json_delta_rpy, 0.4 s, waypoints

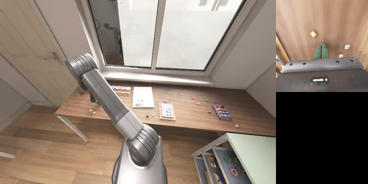R 441 445 26, 0 0 -100, -100 0 0, 3. Base. Camera -87 11 739, 71 7 -70, 10 -100 0

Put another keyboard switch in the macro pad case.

{"arm": {"position": {"x": -1.6, "y": -38.5, "z": 38.5}, "grip": 0.00}, "base": {"forward": 0.1, "left": -0.1, "turn_left": 0.0}}
